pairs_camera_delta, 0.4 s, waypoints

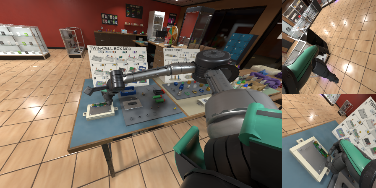R -188 49 527, -13 78 61, -60 -55 58, 0, tips 17 36 106, 19 55 108, 7 45 72, -9 41 65, -21 40 59. L -550 45 29, -9 81 59, 95 25 -20, 96, tips 15 12 123, 21 -106 124, 4 -106 125, -13 -107 122, -28 -104 102. Base. Head -40 30. Camera 400, 9 -81 -59

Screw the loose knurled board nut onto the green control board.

R: position x=+0 y=+1 z=+0 grip=+4 thumb thumb_x=-1 thumb_y=-2 thumb_z=-1 index index_x=+3 index_y=+5 index_z=+0 middle middle_x=+0 middle_y=+0 middle_z=-1 ring ring_x=+0 ring_y=+0 ring_z=+0 little little_x=+1 little_y=+0 little_z=-1 | L: position x=+0 y=+0 z=+0
